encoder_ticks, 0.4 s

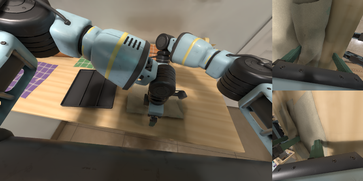R joints 115 9 -94 50 112 -104 -41, 541 -81 16, -53 5 -84, 84 -8 -54, 0. L joints 137 1 -113 105 101 -64 3, 385 -53 18, -1 -1 -100, -100 10 1, 105. Torso joints 340. Base. Head 5 55. Camera 207 6 430, 57 5 -82, 9 -100 0
3360,2147,980,2622,3326,862,1580,0,3611,2061,766,3244,3197,1317,2079,105,340,0,0,2048,2105,2674

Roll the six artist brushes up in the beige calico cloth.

3358,2116,978,2547,3314,848,1538,4,3610,2061,766,3242,3198,1317,2078,105,340,0,0,2048,2105,2674
